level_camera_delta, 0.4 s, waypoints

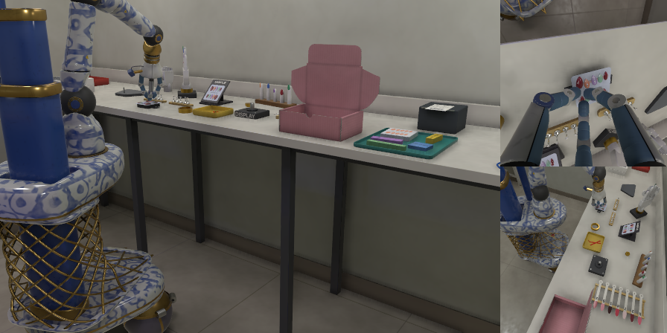R -405 302 1901, -18 94 29, -22 -32 92, 10, tips 0 -14 147, 8 4 147, -15 9 147. Base. Camera 1153, 0 30 95, 100 1 0

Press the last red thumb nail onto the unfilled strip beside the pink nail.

R500500502487532499499t500500500i500500500m500500500 B500500500
